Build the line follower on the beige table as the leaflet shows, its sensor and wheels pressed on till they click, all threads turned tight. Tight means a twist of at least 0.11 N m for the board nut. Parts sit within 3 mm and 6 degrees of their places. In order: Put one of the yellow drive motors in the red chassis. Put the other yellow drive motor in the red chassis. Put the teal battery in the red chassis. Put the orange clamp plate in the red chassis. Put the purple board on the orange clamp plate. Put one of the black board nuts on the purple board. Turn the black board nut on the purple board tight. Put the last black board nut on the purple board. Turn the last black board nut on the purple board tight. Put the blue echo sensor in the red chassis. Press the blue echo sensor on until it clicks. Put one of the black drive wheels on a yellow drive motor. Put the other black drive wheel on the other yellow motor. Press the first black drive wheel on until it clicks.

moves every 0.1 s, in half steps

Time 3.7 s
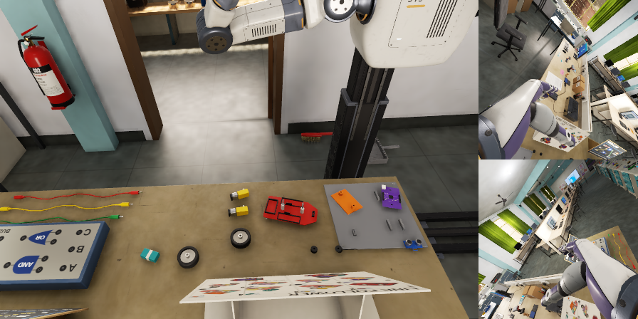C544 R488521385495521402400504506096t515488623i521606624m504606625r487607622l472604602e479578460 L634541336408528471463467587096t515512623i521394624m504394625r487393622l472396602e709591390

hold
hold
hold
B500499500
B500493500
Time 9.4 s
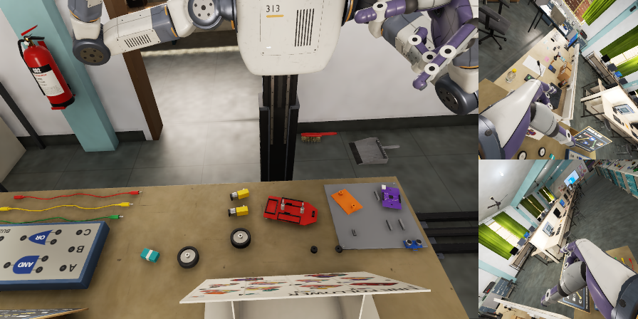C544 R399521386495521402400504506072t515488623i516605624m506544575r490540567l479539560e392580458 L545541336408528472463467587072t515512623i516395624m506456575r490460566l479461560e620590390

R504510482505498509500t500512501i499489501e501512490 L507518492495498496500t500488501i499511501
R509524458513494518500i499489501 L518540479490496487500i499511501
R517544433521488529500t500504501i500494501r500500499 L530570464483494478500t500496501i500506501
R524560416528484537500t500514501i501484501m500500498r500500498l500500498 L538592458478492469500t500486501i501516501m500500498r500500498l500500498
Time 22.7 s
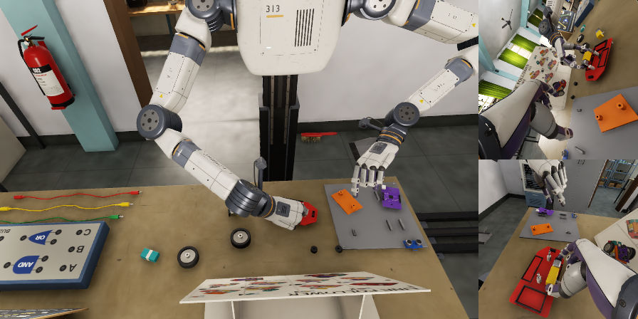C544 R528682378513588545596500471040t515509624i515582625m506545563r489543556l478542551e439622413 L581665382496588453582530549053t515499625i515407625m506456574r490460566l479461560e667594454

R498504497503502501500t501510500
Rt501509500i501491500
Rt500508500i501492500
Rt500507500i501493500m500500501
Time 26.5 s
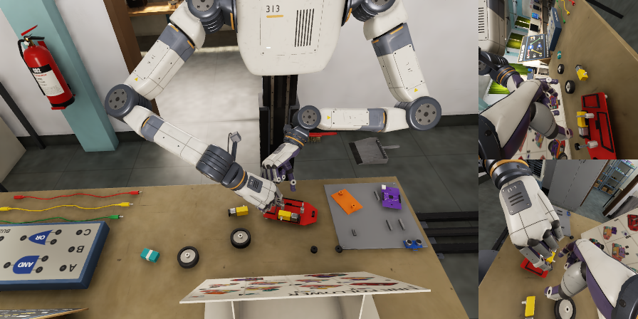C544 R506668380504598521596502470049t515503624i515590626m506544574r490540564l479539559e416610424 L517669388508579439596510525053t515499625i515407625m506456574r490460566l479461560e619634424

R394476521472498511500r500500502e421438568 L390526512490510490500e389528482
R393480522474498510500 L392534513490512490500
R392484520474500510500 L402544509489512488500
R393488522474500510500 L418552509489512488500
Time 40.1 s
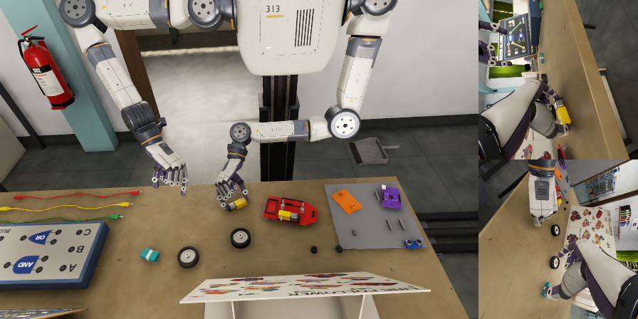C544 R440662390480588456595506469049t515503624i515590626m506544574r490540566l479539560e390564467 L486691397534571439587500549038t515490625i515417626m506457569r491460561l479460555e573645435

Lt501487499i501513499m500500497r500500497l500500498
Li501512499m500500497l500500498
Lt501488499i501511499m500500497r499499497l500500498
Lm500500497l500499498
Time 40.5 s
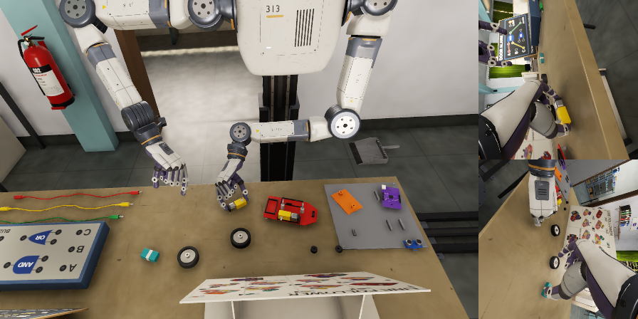C544 R440662390480588456595506469049t515503624i515590626m506544574r490540566l479539560e390564467 L486691397534571439587500549038t515490625i515417625m506457566r490460558l479460552e573645435

Lt501489499
Li501511499m500499498r500499499l500499499e497494486
Lt500490499i500510499e495486471
L500498500t500491500i500509500m500499499r500498499e494482462
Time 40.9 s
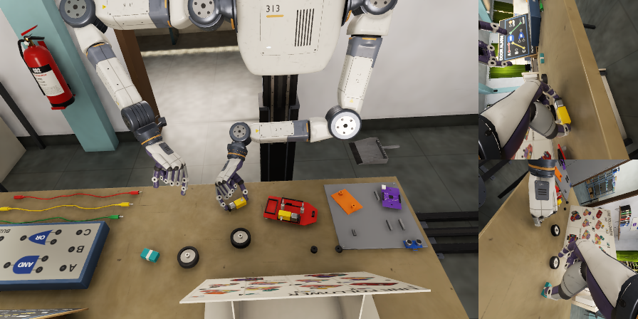C544 R440662390480588456595506469049t515503624i515590626m506544574r490540566l479539560e390564467 L486691397534571439587500549039t515490624i515417625m506456563r490459557l478459551e573643432

L502482499503496501500i500508500e496492481
L503460498506490503500t500492500i501507500e498504505
L510446497512474509500t500491499i501509499e494500501
L515442494521458516500t500487499i501513499e487486477
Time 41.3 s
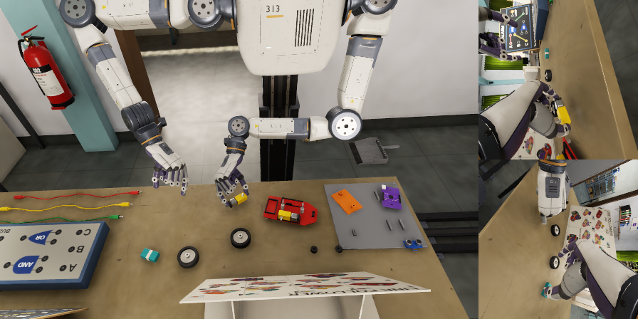C544 R440662390480588456595506469049t515503624i515590626m506544574r490540566l479539560e390564467 L488684397538576447581501559039t515490624i515417625m506455563r490457556l478459551e573643430

L523444492526448522500t501486499i501514499e487482468
L527450491526446526500t501487499i501512499e496488477
L535458492523444528500t501489499i501510499e506498494
L539462492521444529500t500490500i500509500e513504502
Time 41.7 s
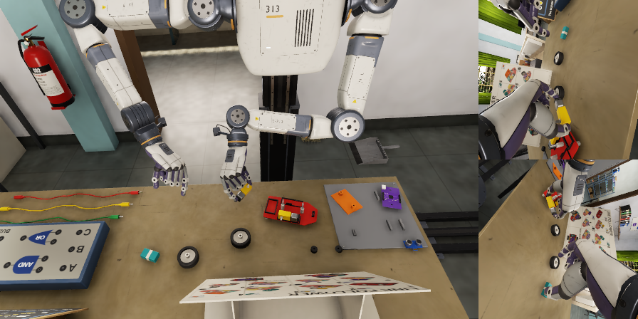C544 R440662389480588456595506469049t515503624i515590626m506544574r490540566l479539560e390564467 L493675396536590475554501584039t515490624i515417625m506455563r490457556l478459551e572640426

L544466493519444533500t500491500i500508500e520510512
L546472492514444533500t500492500e528516521
L549478493511444535500t500491499i501510499e531520531
L550482495508444535500t500487499i501513499
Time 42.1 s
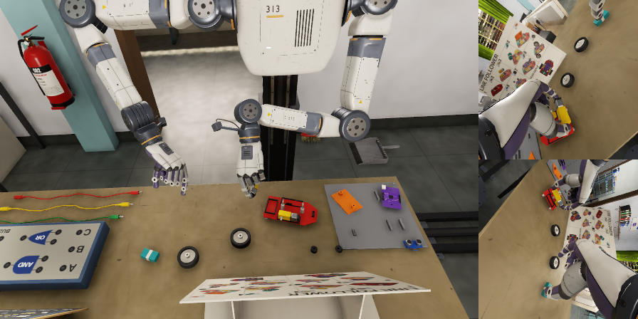C544 R440662390480588456595506469049t515503624i515590626m506544574r490540566l479539560e390564467 L502670396519598496519501598039t515490625i515417625m506455563r490457556l478459551e577643430

L553486496505446536500i501514499
L553488496500446537500t501487499i501512500
L554494497497446536500t501489499i501510500
L553496500495444535500t501490499
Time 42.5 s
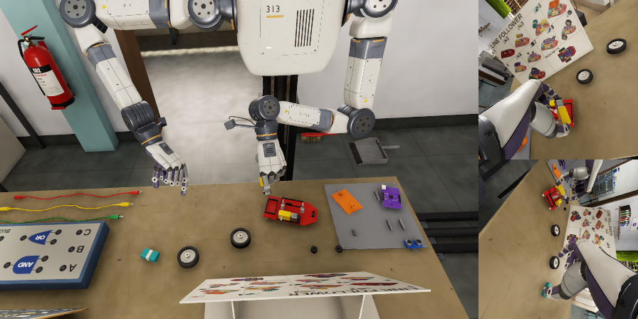C544 R440662390480588456595506469049t515503624i515590626m506544574r490540566l479539560e390564467 L511668395494600499481500598039t515490624i515416626m506455563r490457556l478459551e585648440

L551500501490444535500t501489499e538514559
L548504500486446533500i501511499
L549508502484446532500
L548512503481444531500
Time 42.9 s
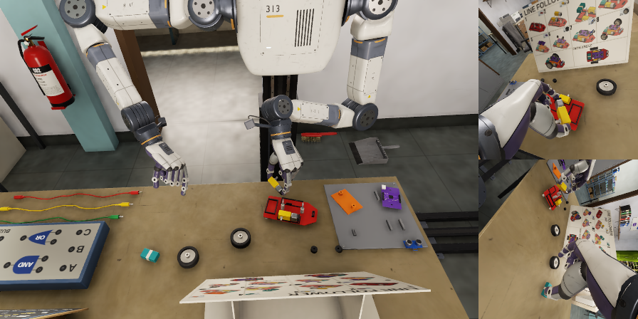C544 R440662390480588456595506469049t515503624i515590626m506544574r490540566l479539560e390564467 L521669395474595483446500584039t515490624i515417625m506455563r490457556l478459551e592650452

L544514505477444529500t500490499i500510499e522504563
L541518504474444526500t500491500i500509500e517502559
L535524505471446526500t500492500i500508500e508502555
L531528506469446522500i501507500e495502551
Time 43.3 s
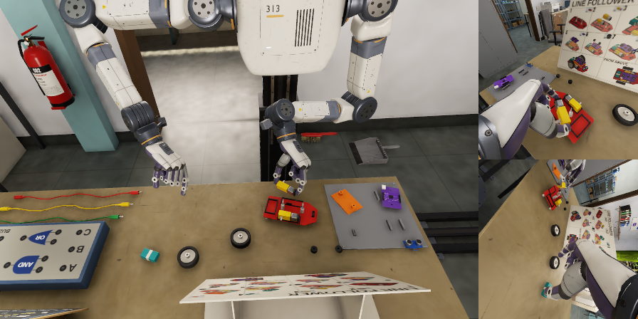C544 R440662390480588456595506469049t515503624i515590626m506544574r490540566l479539560e390564467 L527672395469586460422501562039t515490624i515416625m506455563r490457556l478459551e595651464

L525532504470446519500t500491500i501509500m500500501e483500544
R500500500 L518536504469448515500t501487499i502512499e471498535
L511540503476462511500t501486499i501514499m500499500
L506542503485478506500t501485499i501515499
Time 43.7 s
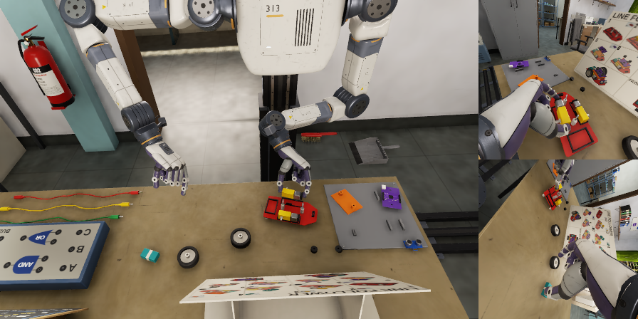C544 R440662390480588456595506469049t515503624i515590626m506544574r490540566l479539560e390564467 L532679394479572434405501531039t515490625i515417625m506455563r490457556l478459551e591651472

L504528500495490503500t501486499i501514499
L503514501t501487499i501513499
Lt501488499i501512499
L500500500500500500500
L500500500i500511499
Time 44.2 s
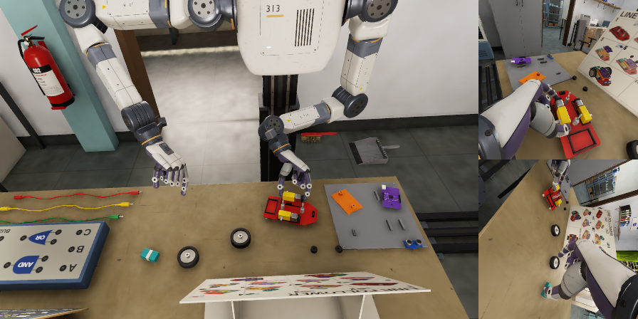C544 R440662390480588456595506469049t515503624i515590626m506544574r490540566l479539560e390564467 L532682395480571432404500528039t515490625i515417625m506454563r490457556l478459551e590651472

Lt501489499
hold
L500502500t501490499i501510499
L497506499503498498500i501509500
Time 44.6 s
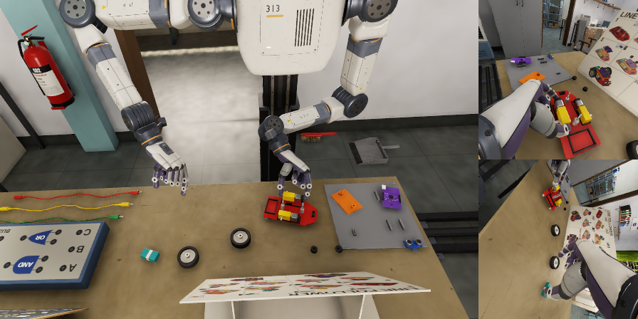C544 R440662390480588456595506469049t515503624i515590626m506544574r490540566l479539560e390564467 L532682394480571432404500528039t515490624i515417625m506454563r490457556l478459551e590651472

L496510497504498495500t500491500i501508500
L496512497t500492500i501507500
L499512498i501509500m500501500
L500512500t501489499i501511499
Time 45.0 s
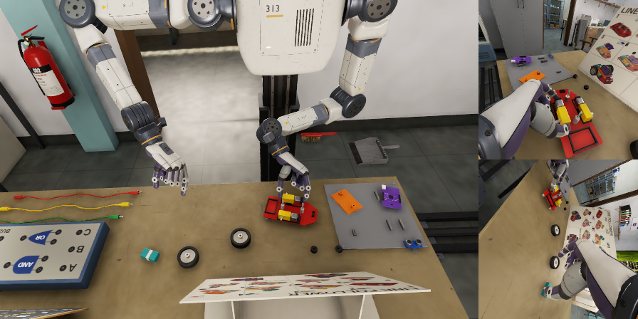C544 R440662390480588456595506469049t515503624i515590626m506544574r490540566l479539560e390564467 L532684394482572433404502528040t515490625i515416625m506455563r490457556l478459551e588651472

L500512500t501487499i501513499
L500508500t501486499i501513499
L500506500t501487499i501512499
Lt501489499i501511499
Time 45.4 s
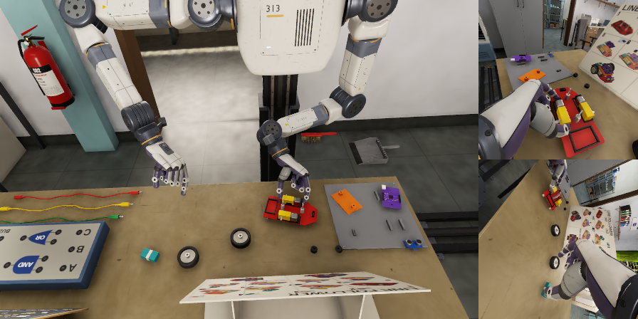C544 R440662390480588456595506469049t515503624i515590626m506544574r490540566l479539560e390564467 L532686394482572433404502528039t515490624i515417625m506455563r490457556l478459551e588651472

Li501510499
Lt500490500
Lt500491500i500509500
Lt500492500i500508500
hold
Rt500504500i500497500
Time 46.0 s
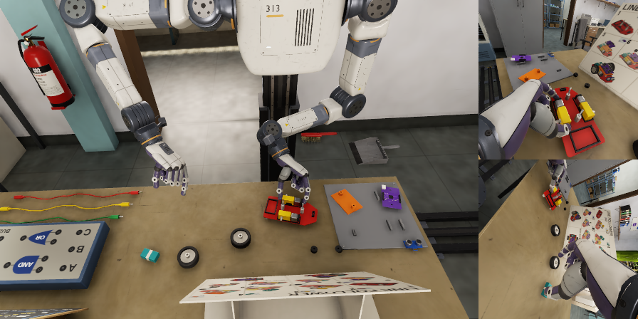C544 R440662390480588456595506469049t515503624i515590626m506544574r490540566l479539560e390564467 L532686394482572433404502528039t516490625i515416625m506455563r490457556l478459551e588651472

R494498485t500505500i500496500 Lt500497500i500503500
R485496465499500498500t500505500i500496500 Lt500501500i500499500
R473500440498500497500 Lt500503500i500497500
R465506421497502495500 L499500498t500505500i500495500
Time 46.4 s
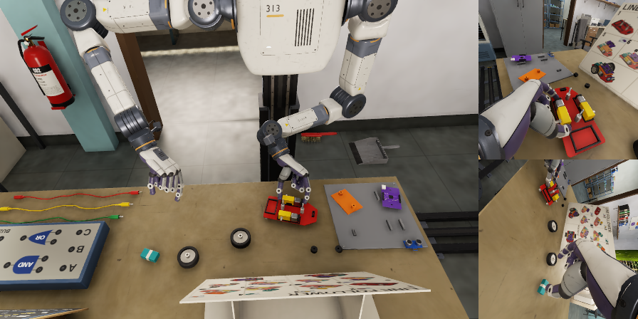C544 R437662382481587455595505469042t515508624i515586626m506544574r490540566l479539560e390567465 L532686394482572433404502528042t516492625i515414625m506455563r490457556l478459551e588651472

R461516410t500504500i500496500r500500499l500500499 Lt499506500i500494500m500501504r500501502l500500502
R461524410496500497500t500501500i500499500r501500500l500501500 L500496500t499504500i500496500m500500506r500502506l500501503
R462538411496500497500t500499500r501500500 L503480501502506499500m500500506r500501505l501502506
R463550418496502497500t500498500r500500501 L507462501505512497500m500500506r500501503
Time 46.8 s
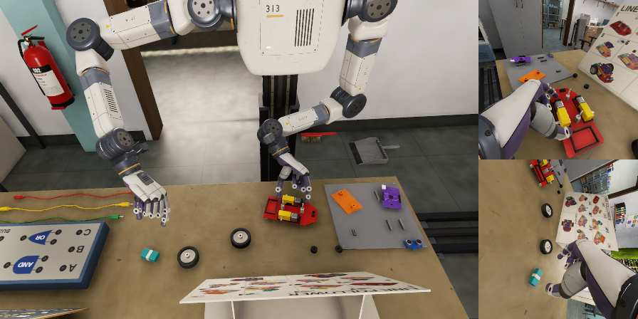C544 R429668364483587454595502468040t515509624i515585626m506544574r491540566l479539560e391579458 L532684394481573434405502530049t515497625i515410625m506456569r490459561l479460556e589651472

R470562434496502497500e521572456 L517450497513528490500m500501505r500500502l500500503e549500486
R478572453r499500500 L527450491520544482500r500500502l500500502e574496472
R489568472497500499500 L541454486523556476500m500500502r500500502l500500502e593492461
R495556487 L547460482521558472500r500500502e598484458
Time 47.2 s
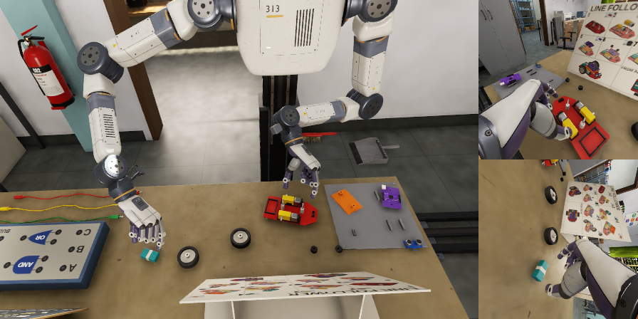C544 R426681355484587453595500468041t515508624i515585626m506544574r490540566l479540560e396593451 L538675393473583452418507557049t515497625i515410625m506457574r490459564l479461558e601650468

R498534497 L552466482517560470500r500500502e601476455
L554470481515560469500l500500501e603466451
L558476481511560466500r500500502e607456449
L560480480508558466500r500501501e605448450
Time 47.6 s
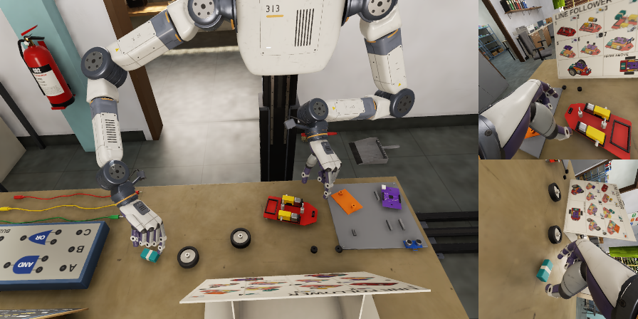C544 R425684355484587452595500468041t515508624i515585626m506544574r490540566l479540560e397596450 L549670390477593470450515585049t515497625i515410625m506456574r490459566l478461560e621644458

L561484482504558466500e605438454
L561486482499560466500e605426459
L560490484496560465500e601416468
L560492484492558465500e595410476
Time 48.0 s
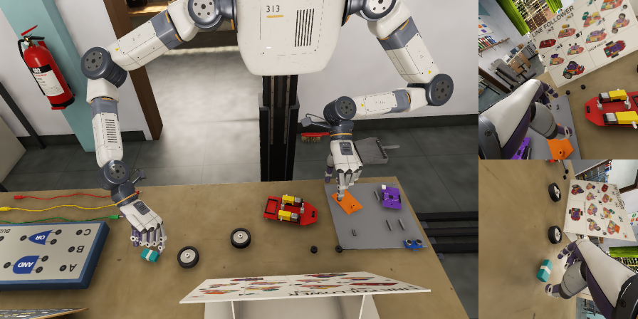C544 R425684355484587452595500468041t515508624i515585626m506544574r490540566l479540560e397596450 L561667387489597477493523597049t515497625i515410625m506456574r490460566l478461560e642630450

L560494484489558467500
L557496486485558469500
L555496487482560471500
L551498489478560473500
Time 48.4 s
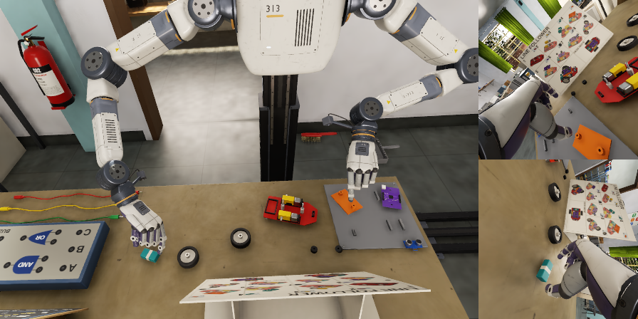C544 R425684355484587452595500468041t515508624i515585626m506544574r490540566l479540560e397596450 L571667385498595470531529591049t515497625i515410625m506456574r490460566l478461560e657612449

L546502492477556476500
L538504494476554482500
L528504496479546487500
L519506496483534491500
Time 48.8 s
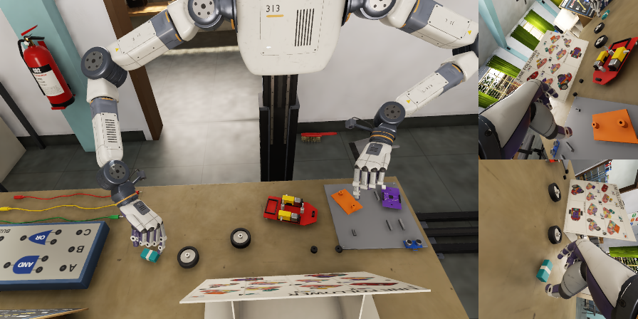C544 R426684355484586452595500468041t515508624i515585626m506544574r490540566l479540560e397596450 L579667383497589455567535565049t515497625i515410625m506456574r490460566l478461560e665598453

L509504500491518496500
hold
L500500500500502500500
hold
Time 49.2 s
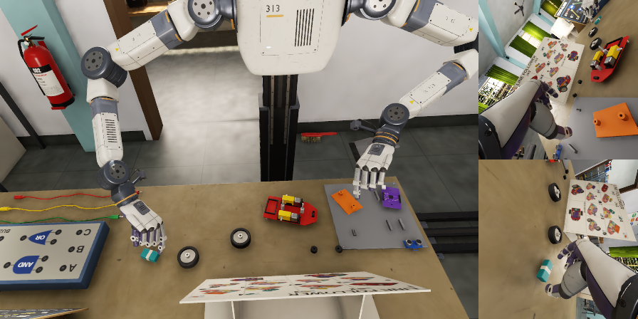C544 R425684355484587452595500468041t515508624i515585626m506544574r490540566l479540560e397596450 L580667382496588452571536560049t515497625i515410625m506456574r490460566l478461560e666597454

hold
hold
R500506500
R499514498
R499518498500502500500
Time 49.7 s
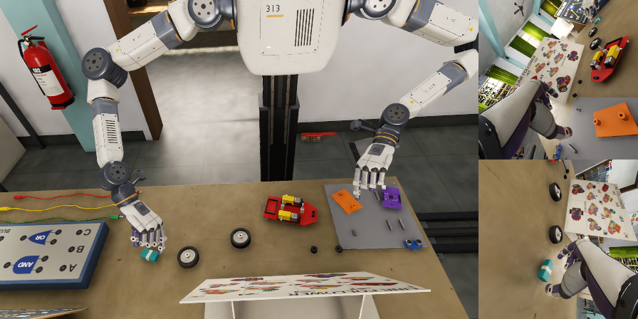C544 R425685355484586452595500468041t515508624i515585626m506544574r490540566l479540560e398597450 L580667382496588452571536560049t515497625i515410625m506456574r490460566l478461560e666597453

R500518496
R498518497
R498516497
R499514498
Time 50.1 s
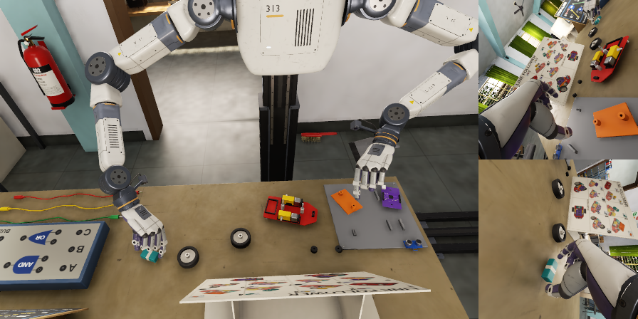C544 R425688354483586453594500467041t515508624i515585626m506544574r490540566l479540560e399600449 L580667382496588453571536560049t515497625i515410625m506456574r490460566l478461560e666597453

R499512498
R499510498
R499506498500502500500
hold
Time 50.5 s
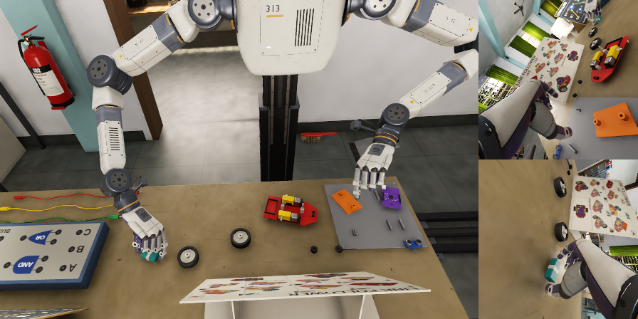C544 R425690354483587453594500466041t515508624i515585626m506544574r490540566l479540560e400602449 L580667382496588453571536560049t515497625i515410625m506456574r490460566l478461560e666597453

hold
hold
Rt500510500i500490500
Rt500505500i500496500l500500499
Ri500497500l500499500
